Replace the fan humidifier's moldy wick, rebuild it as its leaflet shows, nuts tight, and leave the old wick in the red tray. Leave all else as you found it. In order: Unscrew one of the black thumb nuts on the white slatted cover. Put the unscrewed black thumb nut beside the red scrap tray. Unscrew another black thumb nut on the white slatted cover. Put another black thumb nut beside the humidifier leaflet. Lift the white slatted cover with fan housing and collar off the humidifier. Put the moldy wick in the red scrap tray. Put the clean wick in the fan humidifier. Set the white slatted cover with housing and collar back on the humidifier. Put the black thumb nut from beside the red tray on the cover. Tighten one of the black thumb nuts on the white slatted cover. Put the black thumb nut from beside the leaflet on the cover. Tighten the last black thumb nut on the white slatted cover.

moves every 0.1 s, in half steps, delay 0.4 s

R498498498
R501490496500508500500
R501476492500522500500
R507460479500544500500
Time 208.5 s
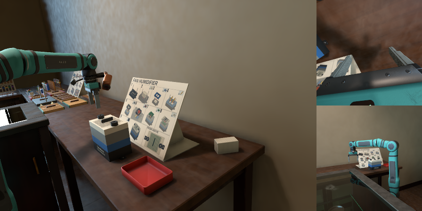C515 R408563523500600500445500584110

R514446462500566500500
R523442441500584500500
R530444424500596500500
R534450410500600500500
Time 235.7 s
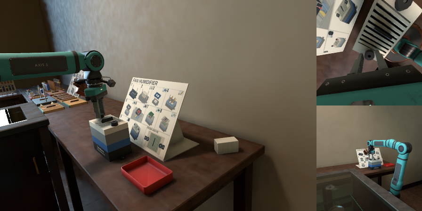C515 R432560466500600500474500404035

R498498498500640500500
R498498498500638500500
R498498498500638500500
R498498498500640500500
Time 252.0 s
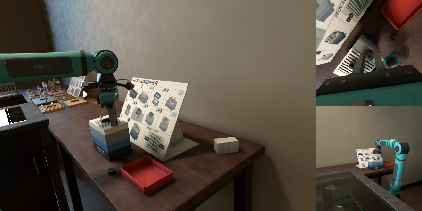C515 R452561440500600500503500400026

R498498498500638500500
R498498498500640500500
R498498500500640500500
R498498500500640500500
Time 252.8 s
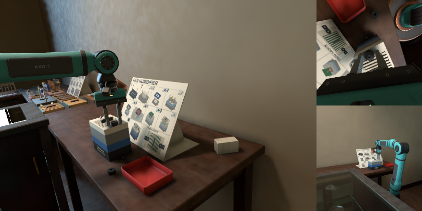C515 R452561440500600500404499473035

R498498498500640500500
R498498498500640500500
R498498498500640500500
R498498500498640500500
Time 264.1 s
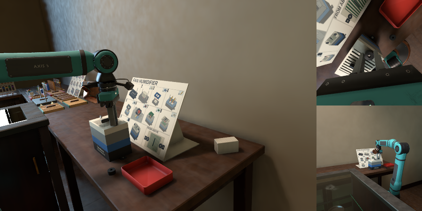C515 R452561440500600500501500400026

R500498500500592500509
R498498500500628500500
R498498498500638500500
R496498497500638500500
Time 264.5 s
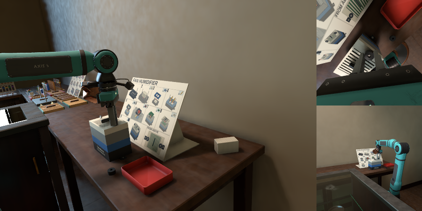C515 R452561440500600500503500400026

R498498498500638500500
R498498500500640498500
R498498500500640498500
R498498500500640498500
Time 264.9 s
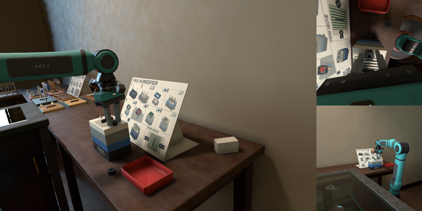C515 R452561440500600500437500422035

R498498500500640500500
R498498500500640500500
R498498500500640500500
R498498498500638498500
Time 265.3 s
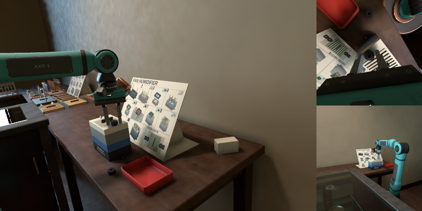C515 R452561440500600500400500492035

R498498498500638498500
R498498498500640500500
R498498500500640500500
R498498500500640500500
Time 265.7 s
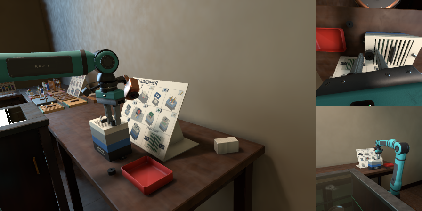C515 R452561440499600500426500568035

R498498500498640500500
R498498500498640500500
R498498500500638500500
R498498500500638500500
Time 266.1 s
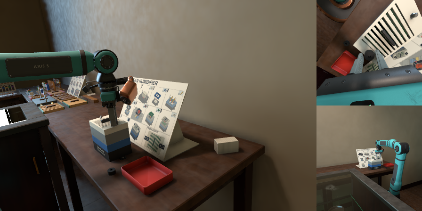C515 R452561440500600501499499600035

R498498498500640500500
R498498498500640502500
R498498500500640500500
R498498500500640500500
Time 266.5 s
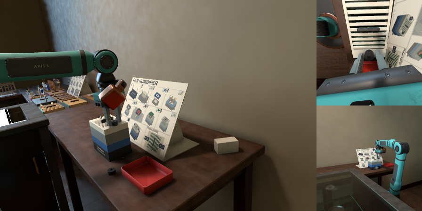C515 R452561440500600500565500576035

R498498500500632500500
R498498500502594500500
R500498500502550500465
R498498498500518500500
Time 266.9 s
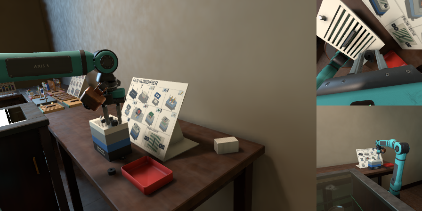C515 R452561440500600500600500495035

R498498498500498500500
R498498498500456500500
R498498498500412500500
R498498498500378500500
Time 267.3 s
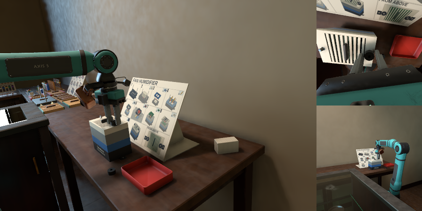C515 R452561440500600500585500447034

R498498498500364500500
R498498498500360500500
R498498498500360500500
R498498498500360500500
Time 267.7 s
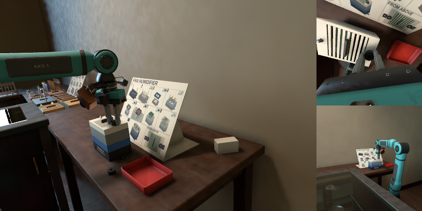C515 R452561440500600500593500464026

R498498498500360500500
R500498498498360500500
R500498498500360500500
R500498498500360500500
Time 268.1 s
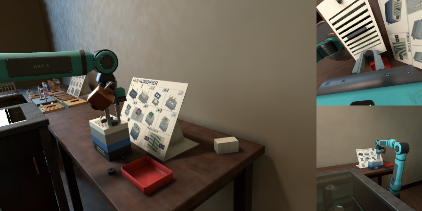C515 R452561440500600500586500551026

R500498498500360500500
R500498498500360498500
R500498500500360498500
R500498500500360498500
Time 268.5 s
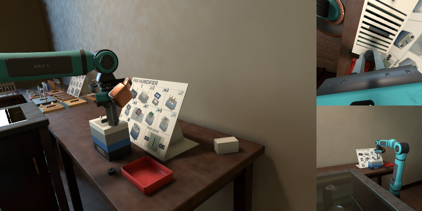C515 R452561440500600500522500598026

R500498500500360500500
R500498500500360500500
R500498500500360498500
R500498500502360498500
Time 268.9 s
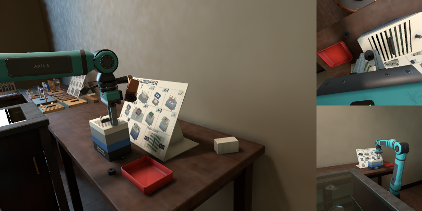C515 R452561440500600500443500582026

R500498500502360500500
R500498500500360500500
R498498500500360500500
R498498500502360500500
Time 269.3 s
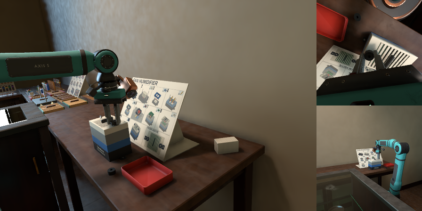C515 R452561440500600500401500515026

R498498500502360500500
R498498500500360500500
R498498500500368500500
R498498500500406500500
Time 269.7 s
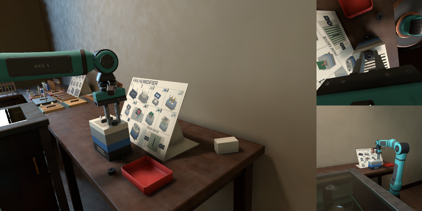C515 R452561440500600500421500438026

R498498500500450500500
hold
hold
hold
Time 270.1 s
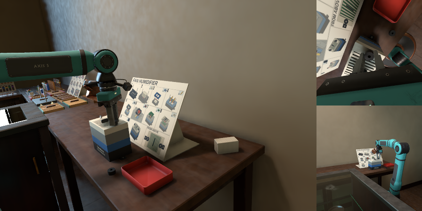C515 R452560440500600500489500401026

hold
R498498500500544500510
R498498500500590500509
R498498500500626500500
R498498498502636500500
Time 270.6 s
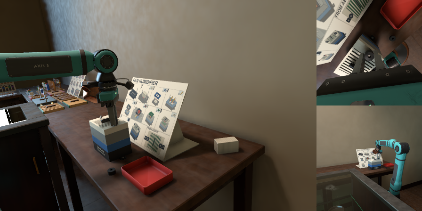C515 R452560440500600500502500400026

R498498498502640500500
R498498498500640500500
R498498500500640500500
R498498500500640498500
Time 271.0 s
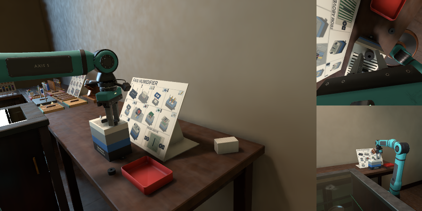C515 R452561440500600499464500407035

R498496500500640498500
R498496500500640498500
R498498500500638500500
R498498500500638500500
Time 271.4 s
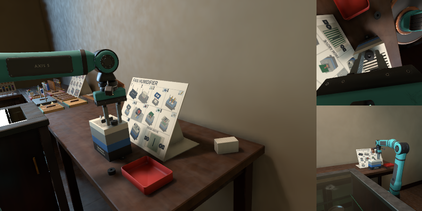C515 R452561440499600500407499463035

R498498498500640500500
R498498498500640500500
R498498498498640500500
R498498500498638500500
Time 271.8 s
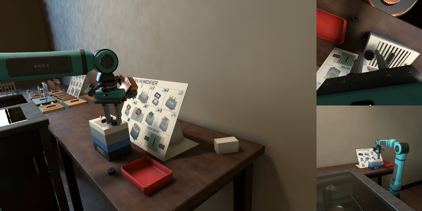C515 R452560440500600500406500533035

R498498500498640500500
R498498500500640500500
R498498500500640500500
R498498500500638500500
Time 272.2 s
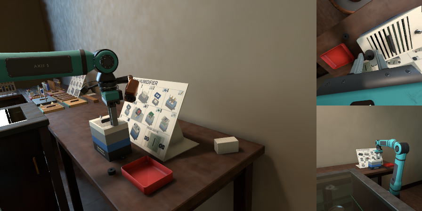C515 R452560440500600500469499595035

R498498500500638500500
R498498500500640500500
R498498498500640500500
R498498498500640500500
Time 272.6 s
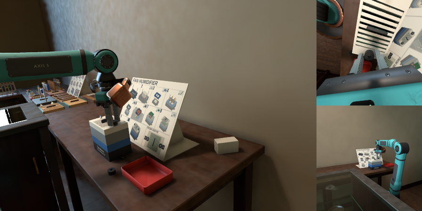C515 R452560440500600500548500588035

R498498498500640500500
R498498500500632502500
R498498500500594502500
R500498500500550502465
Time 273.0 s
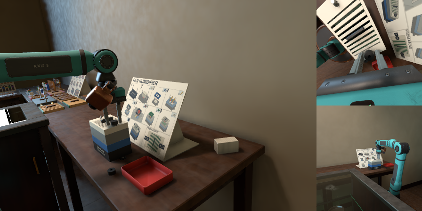C515 R452560440500600500597500525035

R500498500500518500500
R498498500500498500500
R498498500500456500500
R498498500500412500500
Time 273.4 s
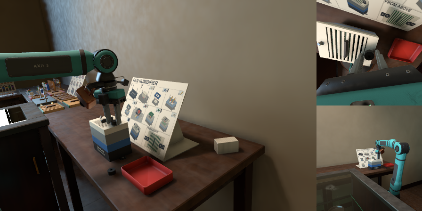C515 R452560440500600500591500458035

R498496500500376500500
R498496498500364500500
R498496498500360500500
R498496498500360500500
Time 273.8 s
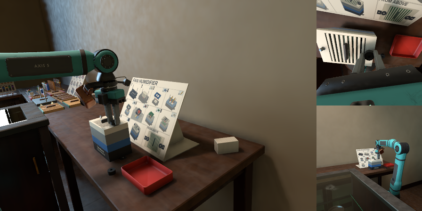C515 R452560440500600500587500451026

R498496500500360500500
R498496500500360500500
R498496500502360500500
R498494500500360500500
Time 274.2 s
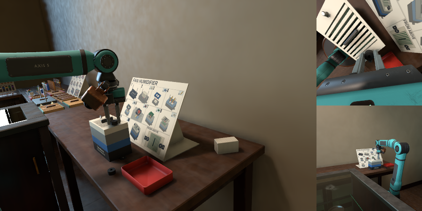C515 R452560440500600500597500523026

R498494500500360500500
R498494500500360500500
R498494500500360500500
R498494500500360500500
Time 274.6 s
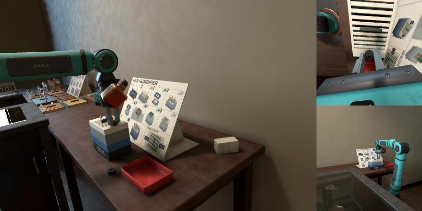C515 R452560440500600500550500587026

R498494500500360500500
R498494500500360500500
R498492500500360500500
R498492500500362500500
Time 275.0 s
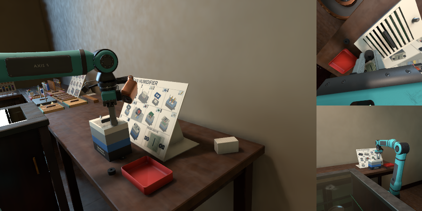C515 R452560440500600500471500596026

R498492500500362500500
R498492500500360500500
R498492500500360500500
R498492500500360500500
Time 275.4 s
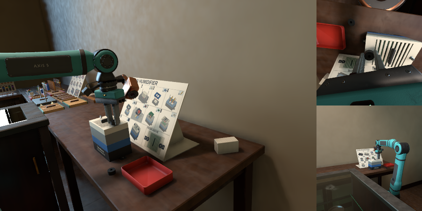C515 R452560440500600500415500553026

R498492500500360500500
R498494498500360500500
R500498498500360500500
R500498498500368500500
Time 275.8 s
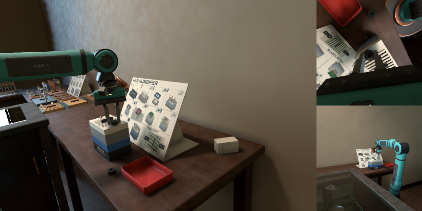C515 R452560440500600500406500465026

R498498500500406500500
R498498500500450500500
hold
hold
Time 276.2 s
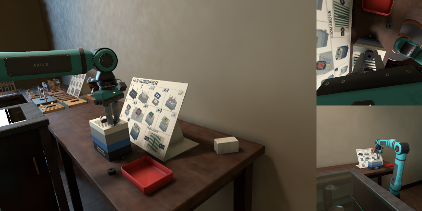C515 R452559440500600500462500408026

hold
hold
R498480502
R497462510
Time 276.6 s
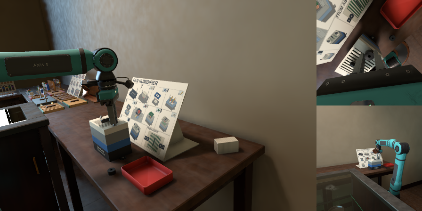C515 R452559440500600501502501400026

R492450537
R485454571498506500500
R478468606500524500500
R472486629500544502500
R466504641502558502500
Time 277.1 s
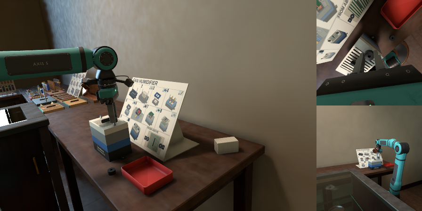C515 R452557440500600501502501400026

R466516644502564500500
R464530642502564500500
R462538640502564500500
R461550638502560500500
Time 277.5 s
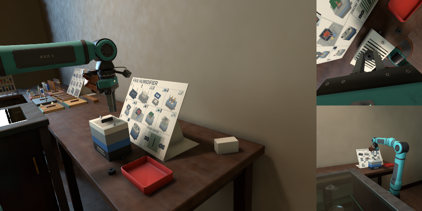C515 R449551455501600499491499400026

R459560633502552500500
R459572625502538500500
R458582617502526500500
R460598605
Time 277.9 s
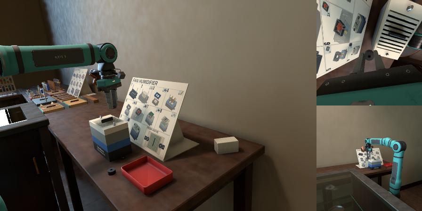C515 R443555479500600499456499410026

R464610592
R472618566
R479616543
R487598520
